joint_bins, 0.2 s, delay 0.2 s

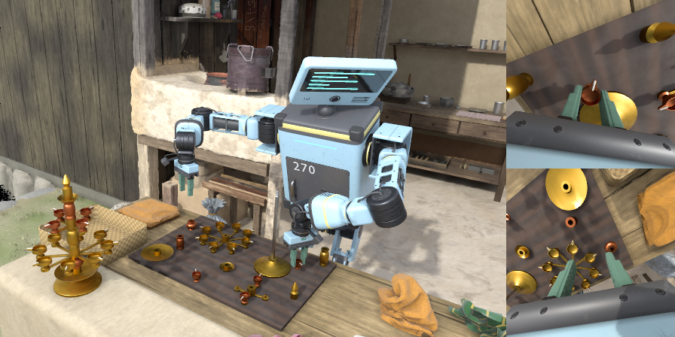R joints 101 89 -85 122 88 -88 -129, 352 -443 236, 0 0 -100, -31 -95 0, 50. L joints 99 19 -114 118 69 -71 -19, 313 52 73, 0 1 -100, 84 -55 -1, 30. Torso joints 469. Base. Camera 1514 575 900, -80 -49 -34, -53 84 5

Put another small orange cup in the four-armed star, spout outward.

128 128 128 128 128 128 128 117 125 124 137 99 140 127 130 1 128 128 128 128
